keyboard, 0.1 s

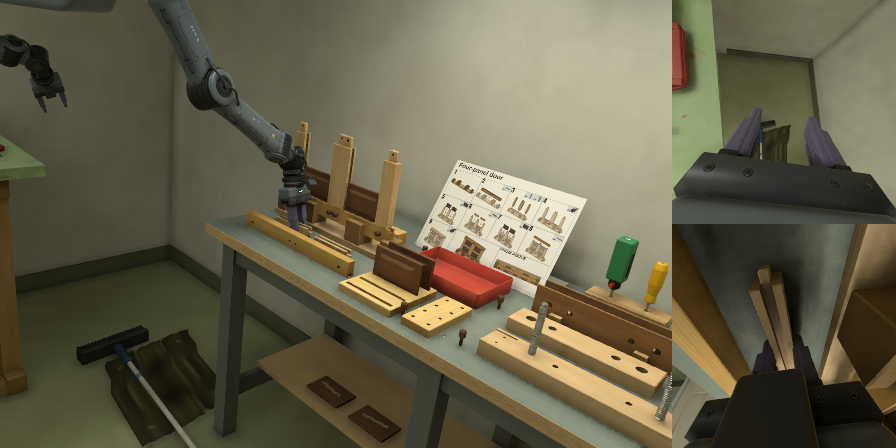R -43 624 1657, 20 97 -16, 63 0 78, 25. L -937 414 2016, -6 79 61, 84 -30 46, 58. Base. Camera 1452, 4 34 94, 99 -12 0

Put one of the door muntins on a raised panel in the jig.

R> r5 x25
